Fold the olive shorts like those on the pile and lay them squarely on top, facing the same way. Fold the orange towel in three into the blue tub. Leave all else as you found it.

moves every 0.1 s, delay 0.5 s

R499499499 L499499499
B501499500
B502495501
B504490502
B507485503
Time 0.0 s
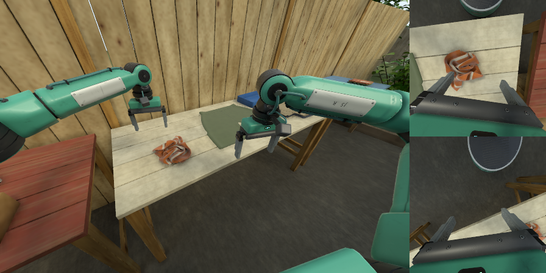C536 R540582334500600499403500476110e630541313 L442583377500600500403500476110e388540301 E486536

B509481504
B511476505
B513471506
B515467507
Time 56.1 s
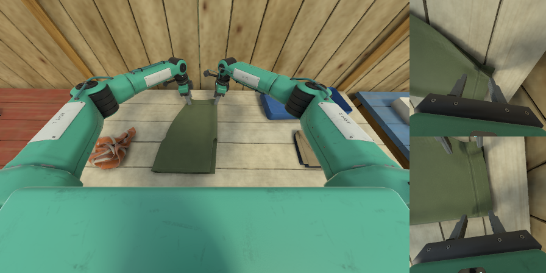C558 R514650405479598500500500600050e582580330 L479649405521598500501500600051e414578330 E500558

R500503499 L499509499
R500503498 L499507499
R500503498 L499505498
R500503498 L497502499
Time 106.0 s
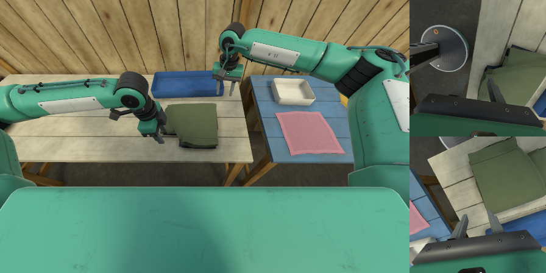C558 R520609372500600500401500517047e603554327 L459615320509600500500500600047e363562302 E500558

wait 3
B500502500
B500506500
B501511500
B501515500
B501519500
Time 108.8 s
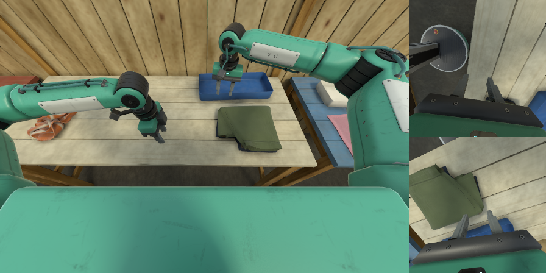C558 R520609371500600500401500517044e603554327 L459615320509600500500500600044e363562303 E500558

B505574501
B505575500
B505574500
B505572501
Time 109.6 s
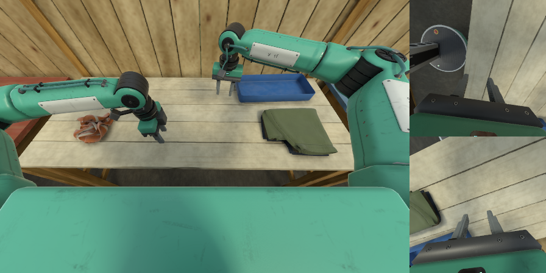C558 R520609371500600500401500517044e603554327 L459615320509600500500500600044e362562303 E500558

B504568500
B504566501
B504565501
B504562500
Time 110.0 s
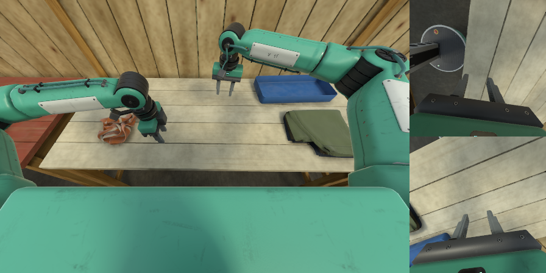C558 R520609371500600500401500517044e603554327 L459615320509600500500500600044e363562303 E500558

B504559500
B504557500
B504554500
B504551501
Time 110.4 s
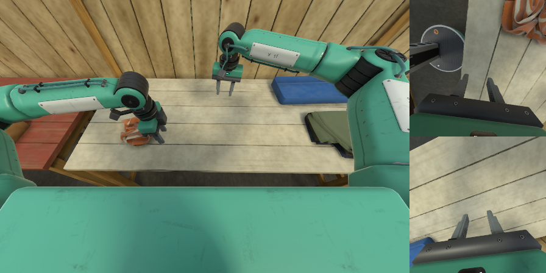C558 R520609371500600500401500517044e603554327 L459615320509600500500500600044e363562303 E500558

B503548501
B503545500
B503541500
B502537500
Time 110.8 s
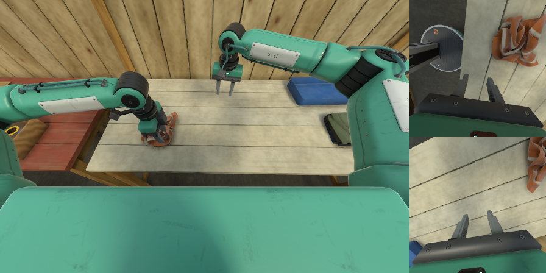C558 R520609371500600500401500517044e603554327 L459615320510600500500500600044e363562303 E500558

B502534500
B502530500
B502526500
B502521500
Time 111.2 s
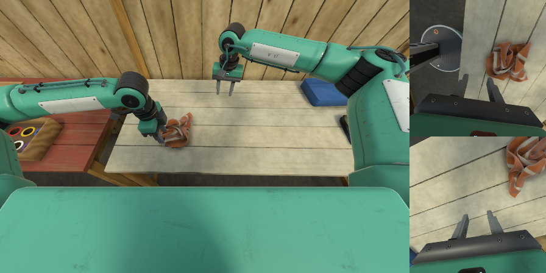C558 R520609371500600500401500517044e604554327 L459615320510600500500500600044e363562303 E500558

R502499499 B501517500
B501513500
B501509500
B500505500
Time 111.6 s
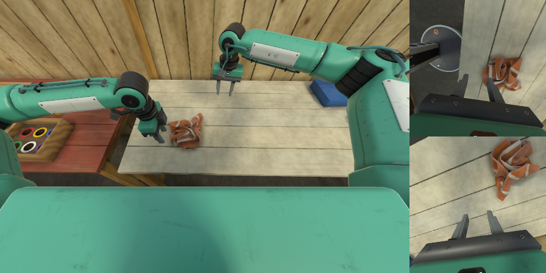C558 R520609371500600500401500517044e604554327 L459615320510600500500500600044e363562303 E500558

hold
hold
hold
hold
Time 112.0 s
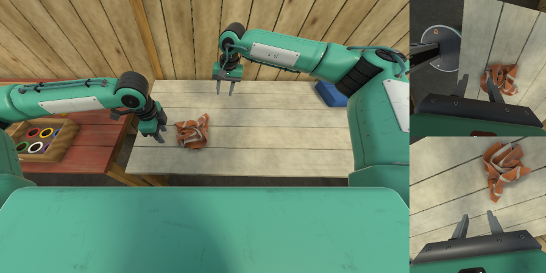C558 R520609371500600500401500517044e604554327 L459615320510600500500500600044e363562303 E500558

hold
hold
hold
R499502500500503500500
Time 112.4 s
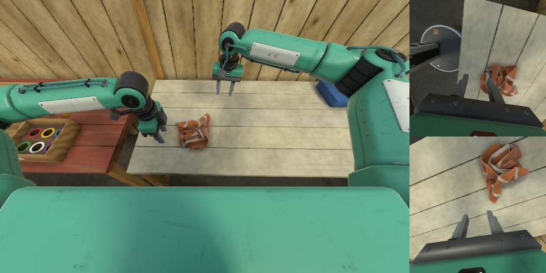C558 R520609371500600500402500517044e603554327 L459615320509600500500500600044e363562303 E500558

R498506501500507500500
R497509502500509500500
R496510502500510500497
R496510502500511500500
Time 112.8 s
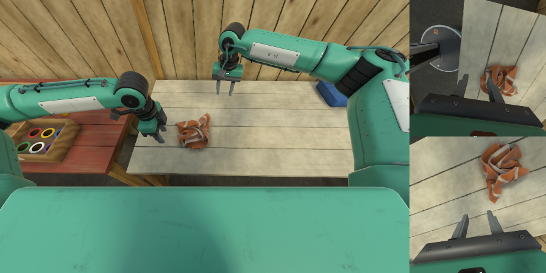C558 R520609371500600500401500517044e603554327 L459615320509600500500500600044e363562303 E500558

R495511502499512499500
R495512503499513499500
R495513503500513500500
R495514503500514500500
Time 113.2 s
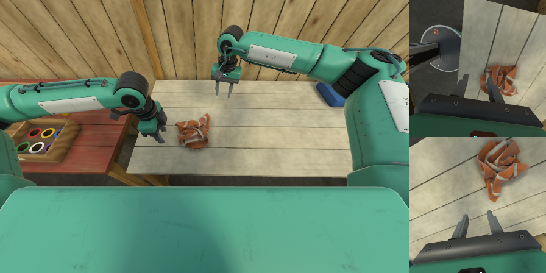C558 R519611372500600500403500526044e602555328 L459615320509600500500500600044e363562303 E500558

R494514503500514499500
R493514503500515499500
R493515504500516500497
R494515504500515500500
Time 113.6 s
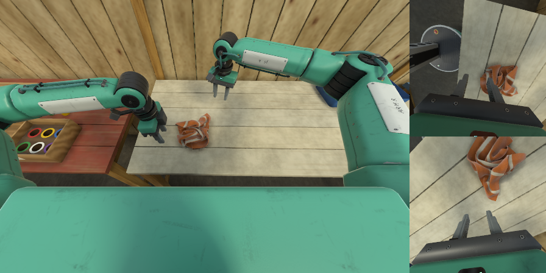C558 R516616374501600498410502543041e598558329 L459615320509600500500500600044e363562303 E500558

R494515504500515500500
R494515503499516500500
R493515503499516500500
R493515504500516499500
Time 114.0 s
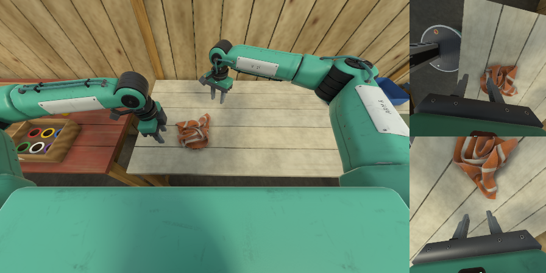C558 R514623376502600498422503562041e594562330 L459615320509600500500500600044e363562303 E500558

R494516504500516499497
R494515503500515500500
R495514503500515500500
R494513503500514500500
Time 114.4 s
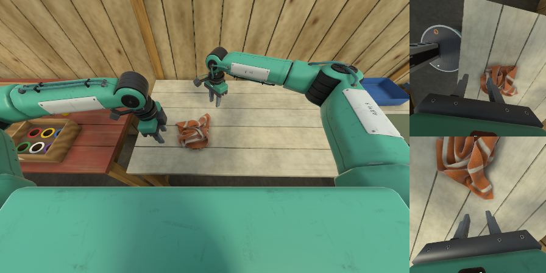C558 R510630378501600496439504579038e590566331 L459615320509600500500500600044e363562303 E500558

R494513503500513499500
R495512503500513499500
R495511503500513500497
R496511503500511500500
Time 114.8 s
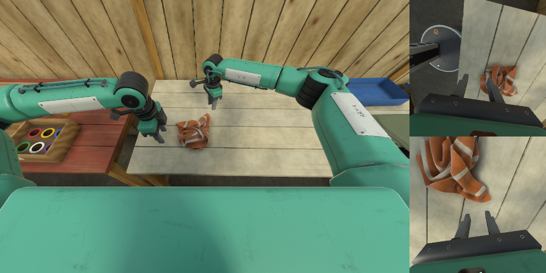C558 R507638380501600495460505592035e585570332 L459615320509600500500500600044e363562303 E500558

R496510502500510500500
R497508501500509500500
R497506501500507500500
R499503501500504500500
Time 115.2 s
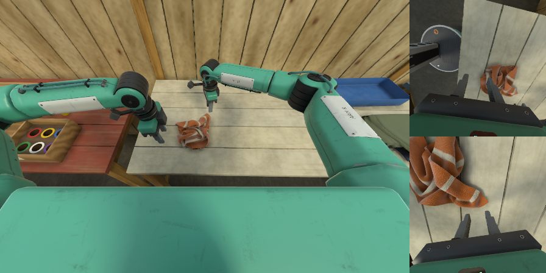C558 R504644382501600494481506598035e581573332 L459615320509600500500500600044e363562303 E500558

hold
hold
R501499498500500500500
R501500498
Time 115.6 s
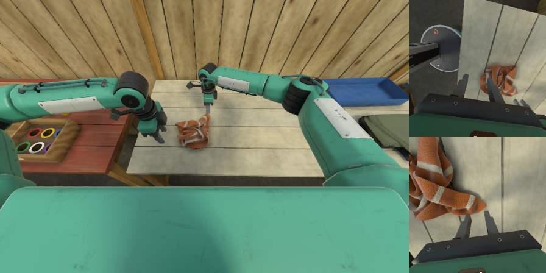C558 R502649383500600493497507600032e578576332 L459615320509600500500500600044e363562303 E500558

R501505498
R501509497
R501511497
R501511497
R500511497
R500511496500501501500
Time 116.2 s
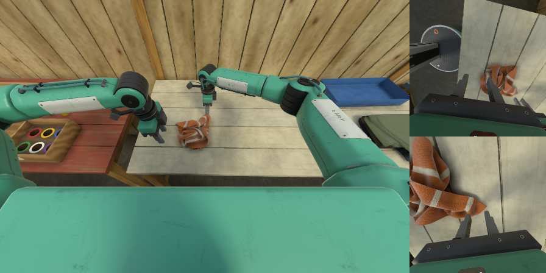C558 R502650383500600493500507600032e577577332 L459615320509600500500500600044e363562303 E500558

R501507497
R501502499500500500500
hold
R501498499
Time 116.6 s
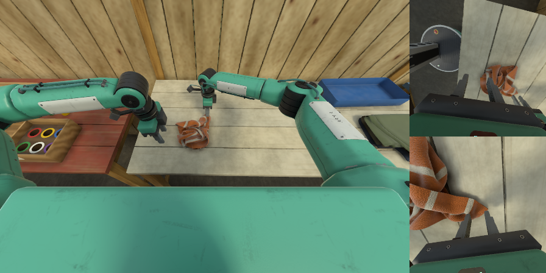C558 R502655382500600493500507600032e576580332 L459615320509600500500500600044e363562303 E500558

hold
R501500499
R501502498
R501503498
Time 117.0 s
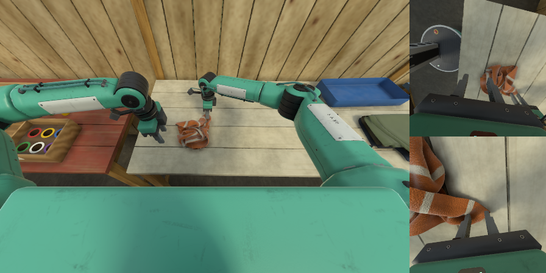C558 R502658382500600493501507600032e576582331 L459615320509600500500500600044e363562303 E500558

R501502499
R500502499
R500503499
R501503499
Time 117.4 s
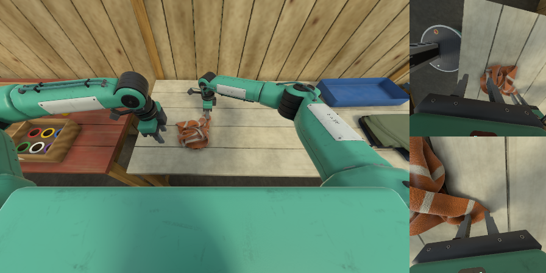C558 R502658382500600493501507600032e576582331 L459615320509600500500500600044e363562303 E500558

R501502499
R501503498
hold
R501502499
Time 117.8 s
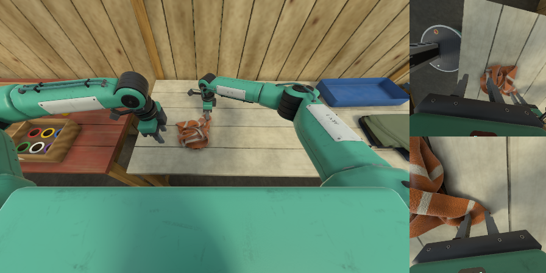C558 R502660382500600493501507600032e576582331 L459615320509600500500500600044e363562303 E500558

hold
hold
hold
hold
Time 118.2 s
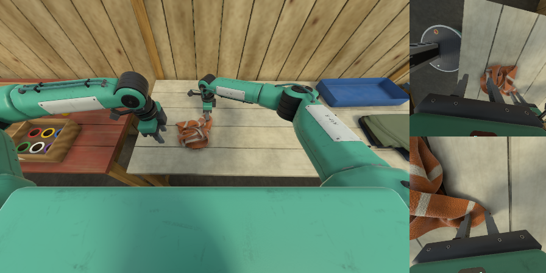C558 R502661382500600493501507600032e575583331 L459615320509600500500500600044e363562303 E500558

R501503498500500500495
hold
R501502497499500500490
hold
R501502496500500500495
hold
R501502496499500500495
hold
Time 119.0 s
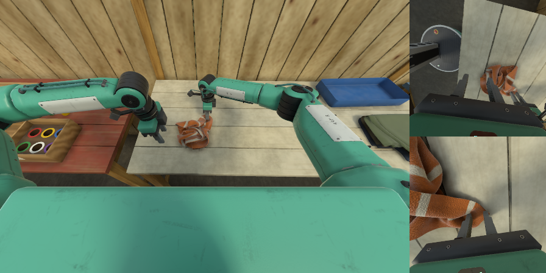C558 R502661382500600494501506600027e576583331 L459615320509600500500500600044e363562303 E500558

R501502497499500500496
R501503496
R502503496500500500495
R502502497
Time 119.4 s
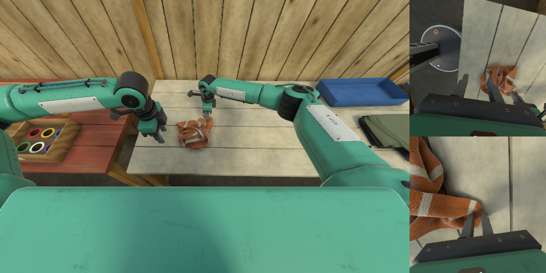C558 R502661381500600494501506600017e576583331 L459615320509600500500500600044e363562303 E500558

hold
hold
hold
R502503498
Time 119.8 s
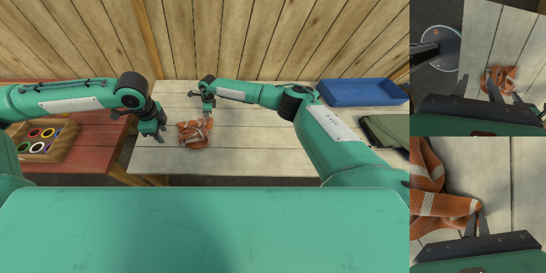C558 R502661381500600493501507600007e576583331 L459615320509600500500500600044e363562303 E500558

hold
hold
hold
hold
R502502498
hold
R502503498
hold
hold
hold
hold
hold
hold
R502502498
hold
R502503498
hold
hold
hold
hold
hold
hold
hold
hold
R502502498
hold
R502503498
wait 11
R502502498
hold
R502503498
hold
hold
hold
hold
hold
hold
hold
R502497498
R502491498500500499520
R501486497501500500500
R500483496503499500540
R501484496505500500525
